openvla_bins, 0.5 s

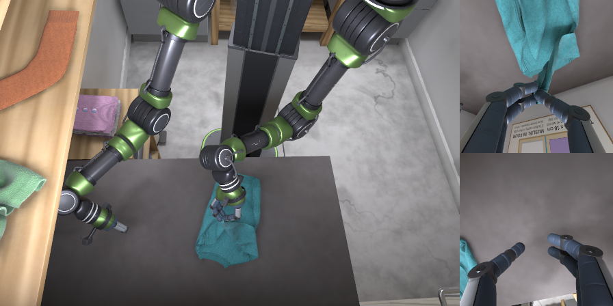R -382 248 1034, 4 45 89, -95 -27 17, 36, tips 0 -27 146, 12 26 147, -12 26 147. L -20 203 990, -20 71 68, 86 46 -22, 0, tips 0 6 143, 12 -6 145, -12 -6 145. Base. Camera 1186, 7 -42 -91

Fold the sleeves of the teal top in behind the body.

128 128 128 128 128 128 72 128 128 128 128 128 128 128 128 128 89 117 173 170 130 146 1 128 128 128 128 128 128 128 128 128 128 128 128
